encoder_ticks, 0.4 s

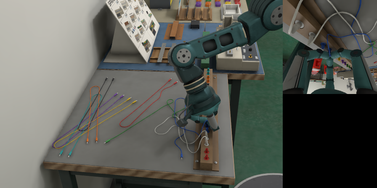R joints -23 19 58 28 -96 94, 355 138 37, -23 -33 -91, 44 -88 20, 0, tips 0 -9 136, 9 5 136, -5 3 135. Torso joints 833. Base. Camera 390 978 677, 16 -83 -54, -99 -16 -6
1788,2260,2713,2366,953,3119,0,0,-9,136,9,5,136,-5,3,135,833,0,0,2048

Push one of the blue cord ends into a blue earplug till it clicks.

1801,2151,2957,2383,964,3205,0,0,3,127,-7,-4,123,8,-5,123,833,0,0,2048
